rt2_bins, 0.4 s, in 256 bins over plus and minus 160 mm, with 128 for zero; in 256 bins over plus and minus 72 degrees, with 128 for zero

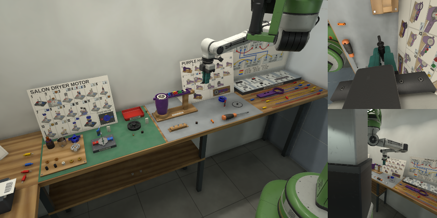R 729 -108 198, 0 0 -100, 86 -51 0, 13. Base. Camera 290 1051 793, 46 -70 -55, -84 -53 -3

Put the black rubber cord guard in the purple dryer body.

0 173 170 123 128 129 122 255 128 128 128
